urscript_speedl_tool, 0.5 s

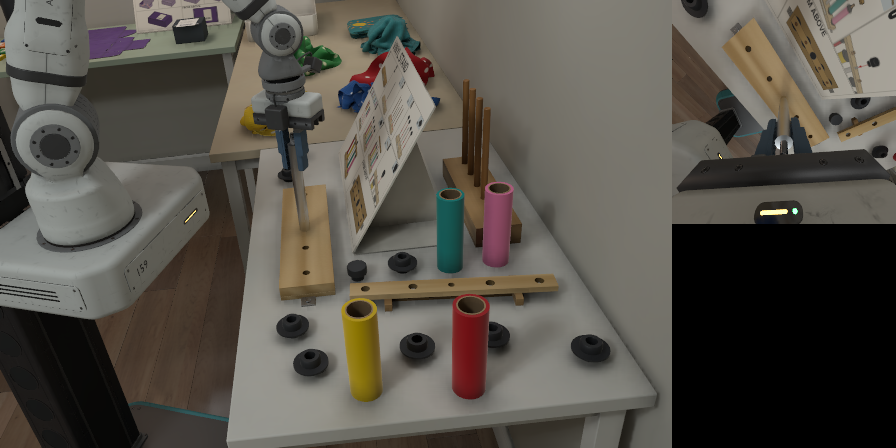R -114 456 953, 0 100 0, 90 0 -44, 20. Camera 623, -5 53 85, 100 9 0

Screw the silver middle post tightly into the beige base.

speedl(in_tool([-0.001, 0.000, 0.000, 0.00, 0.00, 0.78]), a=5)
rq_move(219)
